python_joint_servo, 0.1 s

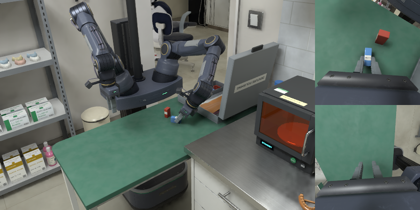R joints 19 8 3 108 -23 59 -95, 379 -354 160, 0 0 -100, -100 -1 0, 27. L joints 4 73 39 71 -28 75 -106, 456 -43 21, -48 -32 -82, -56 83 1, 20. Torso joints 533. Base. Camera 1493 -766 804, -76 44 -48, 53 84 -6
right.servo_j([0.332, 0.148, 0.053, 1.891, -0.399, 1.033, -1.663])
right.gripper.move(0.027)
left.servo_j([0.063, 1.266, 0.677, 1.233, -0.482, 1.303, -1.855])
left.gripper.move(0.020)
torso.move(0.533)
base.move(0.000, 0.000, 0.000)

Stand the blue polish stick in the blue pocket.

right.servo_j([0.332, 0.148, 0.054, 1.890, -0.399, 1.033, -1.662])
left.servo_j([0.063, 1.268, 0.676, 1.230, -0.482, 1.305, -1.857])
left.gripper.move(0.000)
